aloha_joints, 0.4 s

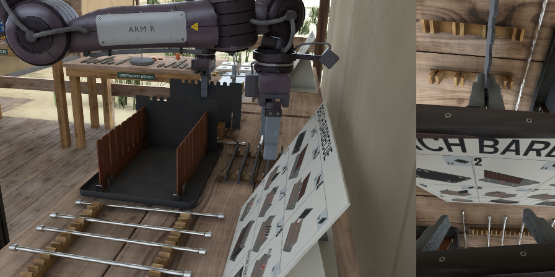R joints 31 -5 -3 67 -18 -98 23, 597 -142 218, 0 0 -100, 0 -100 0, 110. L joints 79 65 -122 69 -48 9 -89, 432 521 136, 0 0 -100, -14 -99 0, 3. Torso joints 945. Base. Camera 540 -804 457, -7 94 -34, 100 8 2
[1.374, 1.136, -2.134, 1.212, -0.836, 0.154, -1.545, 0.03, 0.534, -0.084, -0.056, 1.175, -0.308, -1.718, 0.396, 1.00, 0.945, 0.000, 0.000, 0.000]

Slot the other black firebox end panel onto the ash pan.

[1.615, 1.297, -2.112, 1.449, -1.069, 0.070, -1.541, 0.00, 0.529, -0.082, -0.053, 1.177, -0.310, -1.714, 0.395, 1.00, 0.947, 0.000, 0.000, 0.000]
